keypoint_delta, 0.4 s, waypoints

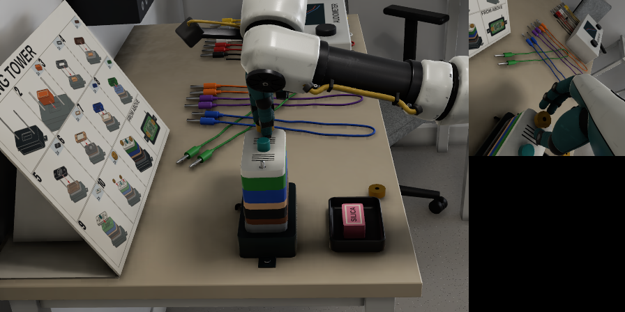R 8 440 864, 0 100 -1, -2 1 100, 28, tips 14 25 124, 24 69 125, 6 69 125, -10 41 57, -22 41 51. Base. Camera 1441, -4 50 87, 100 8 0

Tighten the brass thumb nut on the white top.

R502500501543500518457499482t501497500i500501500m500503500r500499506l501498508 B500501500
